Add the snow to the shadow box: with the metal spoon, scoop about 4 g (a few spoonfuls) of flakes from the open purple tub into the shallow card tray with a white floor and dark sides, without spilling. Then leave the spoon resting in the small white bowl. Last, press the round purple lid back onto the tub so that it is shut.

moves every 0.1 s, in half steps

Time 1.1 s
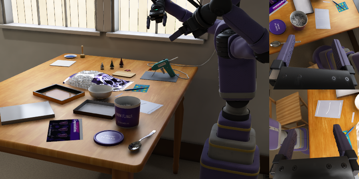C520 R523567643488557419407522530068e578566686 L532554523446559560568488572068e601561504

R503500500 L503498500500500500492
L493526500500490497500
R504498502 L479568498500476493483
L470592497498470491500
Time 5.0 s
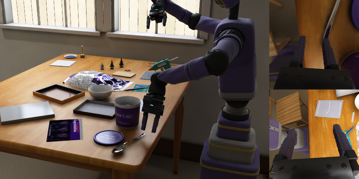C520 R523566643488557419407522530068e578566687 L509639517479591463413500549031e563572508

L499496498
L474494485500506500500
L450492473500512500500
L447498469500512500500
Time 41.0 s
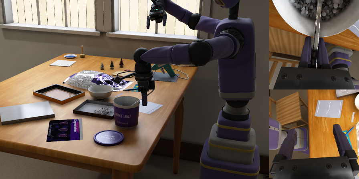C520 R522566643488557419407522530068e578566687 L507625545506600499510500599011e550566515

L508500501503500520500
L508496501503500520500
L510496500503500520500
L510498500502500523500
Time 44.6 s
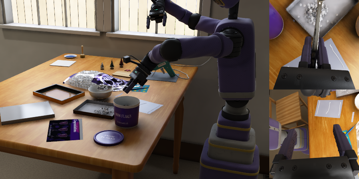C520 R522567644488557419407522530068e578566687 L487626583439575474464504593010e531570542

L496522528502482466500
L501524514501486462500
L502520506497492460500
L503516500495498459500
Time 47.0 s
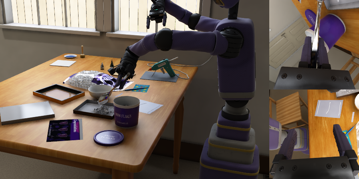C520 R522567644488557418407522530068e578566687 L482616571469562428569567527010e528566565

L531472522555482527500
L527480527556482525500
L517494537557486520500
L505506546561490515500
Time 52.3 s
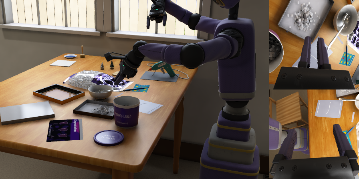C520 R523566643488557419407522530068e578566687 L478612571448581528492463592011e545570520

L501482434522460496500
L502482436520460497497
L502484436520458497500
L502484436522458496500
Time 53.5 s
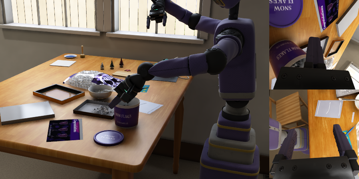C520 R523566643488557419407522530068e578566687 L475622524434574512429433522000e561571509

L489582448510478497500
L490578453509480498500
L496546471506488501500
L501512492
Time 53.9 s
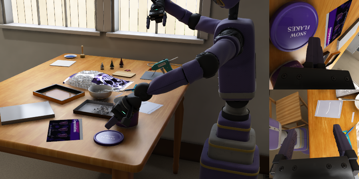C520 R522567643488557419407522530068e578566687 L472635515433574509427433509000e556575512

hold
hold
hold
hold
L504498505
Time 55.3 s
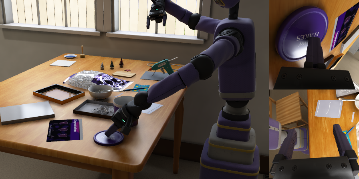C520 R523566644488557419407522530068e578566687 L472642516433574509427432509000e552578514

L510506500499498498500
L526506495500498500500
L547506490500500503500
L558508487500500503500
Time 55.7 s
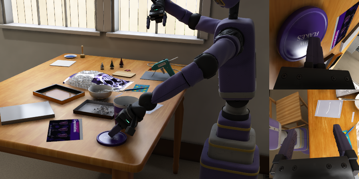C520 R523567644488557418407522530068e578566687 L477642515431571509429430509000e556576511

L559508489500500500500
L553508491500500500500
L544508492498500501500
L541506492498500501500
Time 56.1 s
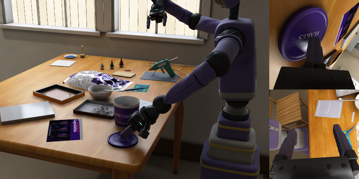C520 R523566644488557419407522530068e578567686 L486642512429569509431428509000e565574507

Re498498497 L548506491498500501500e533498488
L556506491500500503500
L563510491502500503500
L560508493502500503500
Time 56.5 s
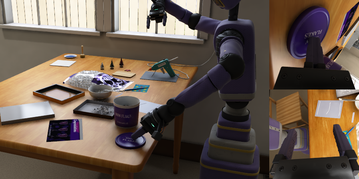C520 R523566643488557419407522529068e578566687 L497642510426566510434425508000e576575503

L557508490500500503500
L555508487500500503500
L536506491
L516508495500500497500
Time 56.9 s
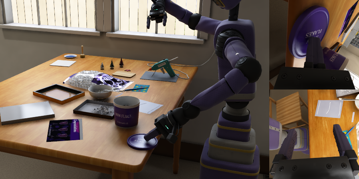C520 R523566644488557418407522530068e578566687 L507642508423563510437423508000e587577503

hold
hold
L505484496
L508466497
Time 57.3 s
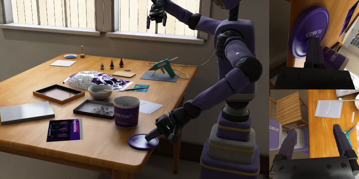C520 R522567643488557419407522530068e578567686 L507641508424564510437423508000e588575502

L516472495501512504500
L533486491502524513500e503476500
L539490486505528516500e500482500
L539492486505528516510e497494500
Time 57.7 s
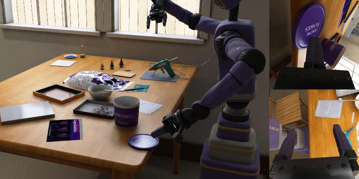C520 R523566643488557419407522530068e578567687 L513637505421558523444418515000e589570502

L539496489506526518506e490498500
L537500490506522521508e482510499
L526508495508512524500e477520500
L513510500512502526514e453524500
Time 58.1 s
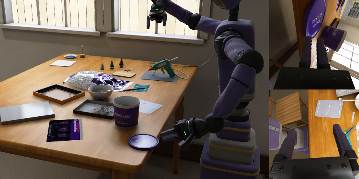C520 R523566643488557419407522530068e578566687 L521638503418543538460410518010e587571502

L504506499511500524500e416514505
L503510498508496521500
L506516501507494520508
L504514502508492521500
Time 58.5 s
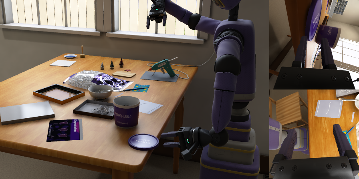C520 R522567643488557419407522530068e578566687 L521641503412526538476404511027e569577505

L504516502511492524504
L498520504512490526500
L489522506512484526500e490572530
L491516504509486518500e503548518
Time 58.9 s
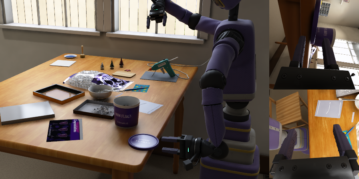C520 R522566643488557419407522530068e578566687 L520645503406506532495400502031e562592512

L498506501504492509500
hold
hold
hold
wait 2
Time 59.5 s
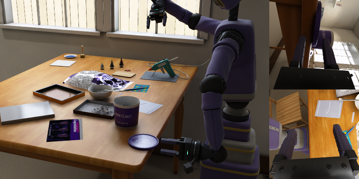C520 R523566643488557419407522530068e578566687 L519646503404501529499400500031e563595513

hold
hold
L495496504
L489496506500500500497
L488496507501502502500
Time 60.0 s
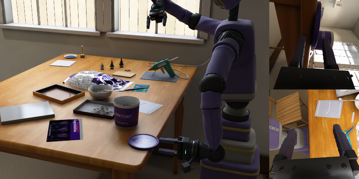C520 R523566643488557419407522530068e578567687 L518646504404501529499400500031e563594513

L488494507
hold
L500496503
hold
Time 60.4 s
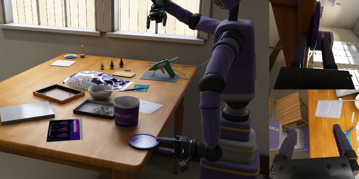C520 R523566643488557419407522530068e578567687 L516645504405501530499400500028e562594513

L503498500498500501472
hold
hold
hold
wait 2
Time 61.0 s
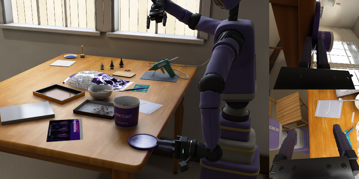C520 R523566643488557419407522530068e578567687 L516645504405500530500400500009e562594513

L501470502e513458480
L501438504500498500500e524422462
L502414509500500500500
L501402514500502500500
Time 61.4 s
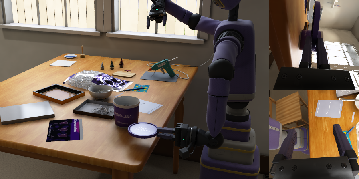C520 R523566643488557419407522530068e578567687 L516631505404501528499400500009e567579506

L501398522499504498500
L500402530
L497422552499502498500
L492446576500502497500
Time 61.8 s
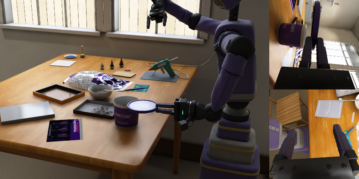C520 R523566643488557419407522530068e578567687 L515613515404504529496400501009e579560504

L490472590500502497500
L489490596498502497500
L489498596498502497500
L492498590499502496500
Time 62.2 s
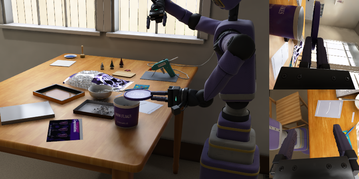C520 R522567643488557419407522530068e578567686 L511611535405506529494400502009e580559504

L497498557
L501498522
hold
hold
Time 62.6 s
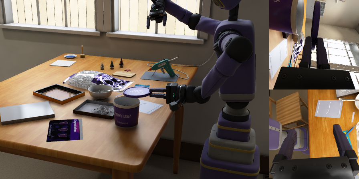C520 R523566643488557419407522530068e578567687 L511611540405508530493400502009e578560504

L479506506498500494500
L458514514497500490500
L455518516496500488500
L462518513497500490500
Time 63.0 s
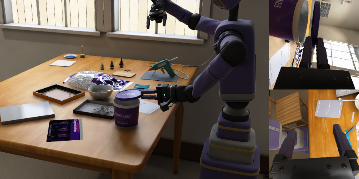C520 R522567643488557419407522530068e578567687 L502614542406515530486401504009e575564504

L480518507498500494500
L497518502
L504512499
L504502502500500500510
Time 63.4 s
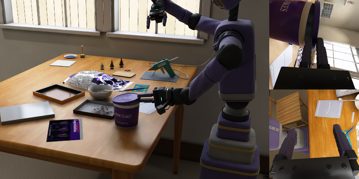C520 R523566643488557419407522530068e578567687 L501618543406517530484401505009e572567504

L504498502500500500508
L503498500
hold
L503500500
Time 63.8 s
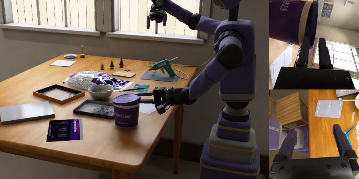C520 R523566643488557419407522530068e578567687 L501617543406517530484401505016e572566504

L509500498
L515498496
L519496496
L519490496
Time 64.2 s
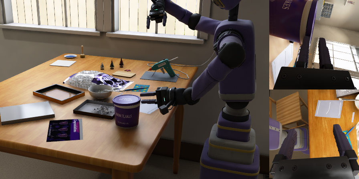C520 R522567643488557419407522530068e578567687 L503617542406517530484401505017e573565504

L518476497
L512466499499498498494
L488474504495498486500
L466488511491500474490
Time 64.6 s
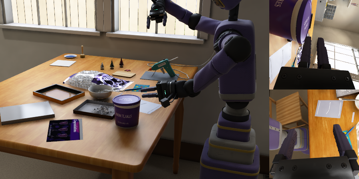C520 R523566643488557419407522530068e578567687 L502612542407525528476403507005e577560504

L458494514490500470500
L456496515490500470495
L459504515491502472500
L464512515494502475500
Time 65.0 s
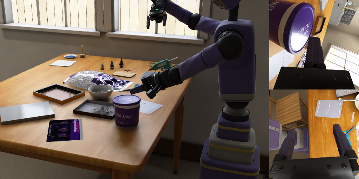C520 R522567643488557419407522530068e578567687 L493612545414544526458410514000e572559506

L472518513496500481500e460520507
L482522509497500490500e472530503
L494516502499500496500
L503506500499498498500
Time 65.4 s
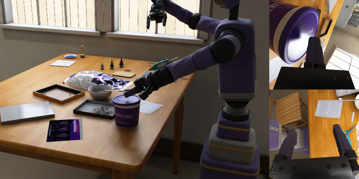C520 R522567643488557419407522530068e578566687 L488616547419553526449415515000e566562507

hold
hold
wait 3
L506498498
hold
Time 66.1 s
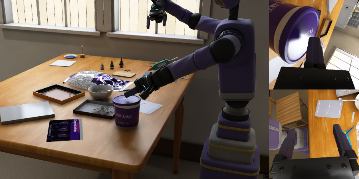C520 R522566643488557419407522530068e578566687 L488616547419553525449415515000e566562507

hold
hold
L504502499
L504506499
L504506499
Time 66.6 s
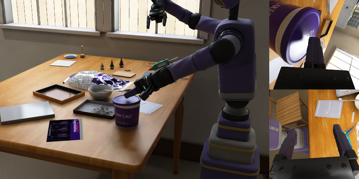C520 R523566643488557419407522530068e578566687 L488617547419553525449415516000e566563507

L504506499
L506504501
L506504501
L506506501
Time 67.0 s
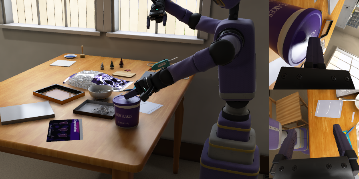C520 R523566643488557419407522530068e578566687 L488618547419553525449415516000e566564507

L504506499
L504508499
hold
L504510499
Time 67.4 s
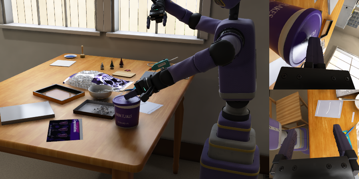C520 R523567644488557419407522530068e578566687 L488618547419553525450415516000e566564507

hold
L504510499
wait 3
L504512499
L504514499
